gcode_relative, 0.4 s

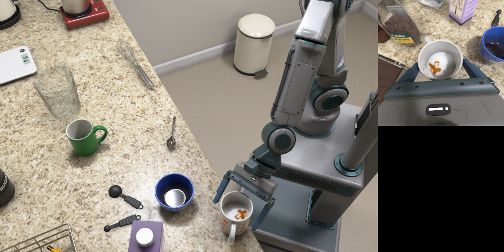R 224 485 57, 23 68 -70, 95 -32 -1, 110. Camera 212 889 921, 20 -58 -79, -94 -33 0

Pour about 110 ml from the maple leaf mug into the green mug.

G91 G1 X1.8 Y4.2 Z-5.6
